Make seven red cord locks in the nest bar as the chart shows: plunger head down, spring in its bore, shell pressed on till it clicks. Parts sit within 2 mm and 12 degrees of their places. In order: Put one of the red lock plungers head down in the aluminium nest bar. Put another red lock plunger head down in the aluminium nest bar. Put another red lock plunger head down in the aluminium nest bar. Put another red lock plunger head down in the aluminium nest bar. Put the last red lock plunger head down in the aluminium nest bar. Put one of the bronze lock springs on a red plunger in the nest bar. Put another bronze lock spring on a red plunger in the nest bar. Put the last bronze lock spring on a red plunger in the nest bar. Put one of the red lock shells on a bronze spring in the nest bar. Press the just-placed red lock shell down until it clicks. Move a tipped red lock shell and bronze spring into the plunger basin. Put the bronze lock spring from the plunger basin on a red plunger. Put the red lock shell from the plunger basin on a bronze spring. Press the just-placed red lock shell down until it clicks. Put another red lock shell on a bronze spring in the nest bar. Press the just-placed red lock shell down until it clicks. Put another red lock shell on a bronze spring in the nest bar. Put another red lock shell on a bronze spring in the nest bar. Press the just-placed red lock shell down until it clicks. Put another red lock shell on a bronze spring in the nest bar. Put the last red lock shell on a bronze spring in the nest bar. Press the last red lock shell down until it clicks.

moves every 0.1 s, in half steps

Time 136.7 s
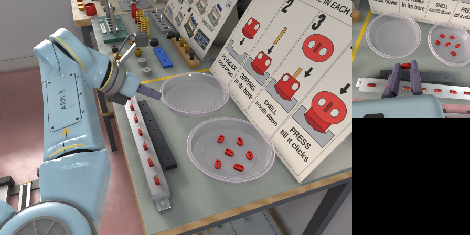C541 R489588378577558527550473418021e468572287

R454498536524510476500e504522548
R458502535522510474500e508504547
R460506533525508474500e505502549
R464508529525506474500e501512548
R469510526525504474500e495532540
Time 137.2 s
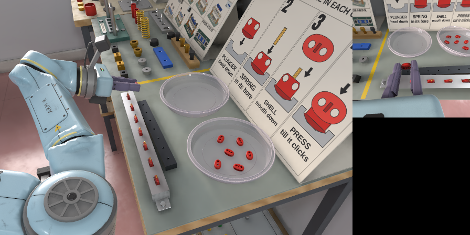C541 R478588387590531531537483409021e469576299

R473514522526504476500e489548534
R478516517526504476500
R485518513526502476500
R490520507525502477500
R493518502515500484500
